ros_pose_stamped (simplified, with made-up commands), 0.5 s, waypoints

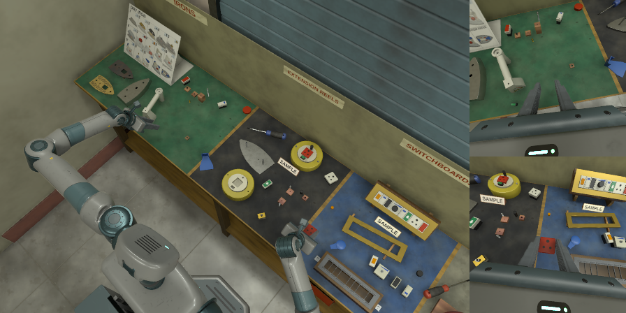R 606 -169 124, 65 3 -76, 5 -100 0, 41. L 486 703 124, 53 0 -85, 0 -100 0, 37. Camera 105 -362 1657, 30 38 -88, 71 -70 -6
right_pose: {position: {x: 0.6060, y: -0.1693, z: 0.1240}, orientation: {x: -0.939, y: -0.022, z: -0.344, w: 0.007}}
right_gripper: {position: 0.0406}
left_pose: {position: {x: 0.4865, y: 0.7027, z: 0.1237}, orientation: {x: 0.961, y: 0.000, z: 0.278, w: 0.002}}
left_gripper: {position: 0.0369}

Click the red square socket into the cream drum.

right_pose: {position: {x: 0.5927, y: -0.0059, z: 0.1182}, orientation: {x: -0.939, y: -0.015, z: -0.343, w: 0.009}}
right_gripper: {position: 0.0307}
left_pose: {position: {x: 0.4576, y: 0.8392, z: 0.0973}, orientation: {x: 0.964, y: -0.064, z: 0.258, w: 0.019}}
